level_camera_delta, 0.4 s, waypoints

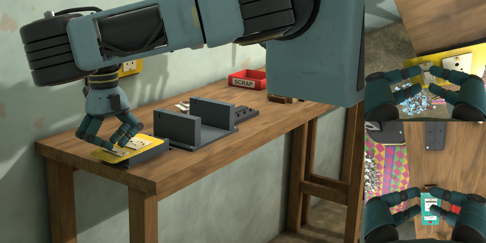R 265 290 1483, 0 100 0, -79 0 62, 14, tips 19 -15 109, 19 15 109, -19 15 109, -19 -15 110. L -142 403 1056, 9 99 -6, 82 -4 57, 11, tips 19 14 109, 19 -14 109, -19 -14 109, -19 14 109. Base. Camera 434, 0 31 95, 100 0 0

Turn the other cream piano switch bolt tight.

R500500500500500500499t500500500i500500500m500500500r500500500 L505500510497431498499t500500500i500500500m500500500r500500500
